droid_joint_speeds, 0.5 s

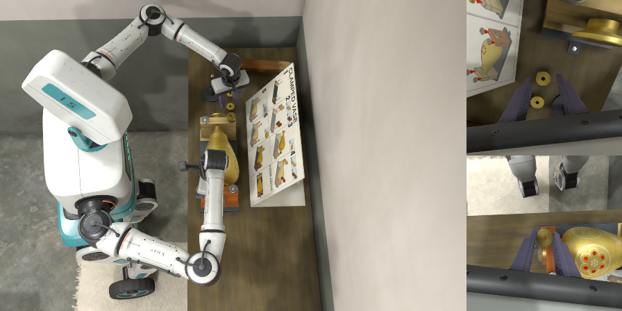R joints 92 35 -84 113 -75 94 99, 347 -95 181, -18 7 -98, 33 94 0, 31. L joints 86 47 -100 87 -92 77 -39, 511 287 47, 0 1 -100, -98 -19 0, 48. Torso joints 349. Base. Camera 317 -699 1769, 9 41 -91, 98 -18 2

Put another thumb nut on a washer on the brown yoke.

[-0.01, -0.10, -0.01, -0.15, -0.03, 0.00, -0.05, 1.00, 0.00, 0.00, 0.00, 0.00, 0.00, 0.00, 0.00, 0.63, 0.000, 0.000, 0.000, 0.000]
